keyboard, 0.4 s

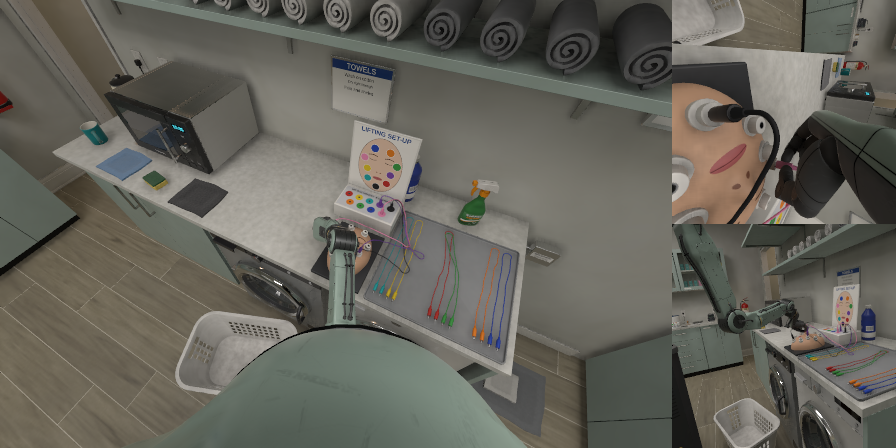R 4 817 600, 43 62 66, -90 25 35, 0, tips 19 44 128, 24 68 132, 8 54 76, -13 51 68. Base. Camera 911, 0 79 61, 100 0 0

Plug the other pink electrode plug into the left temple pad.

> a1 r9 w2
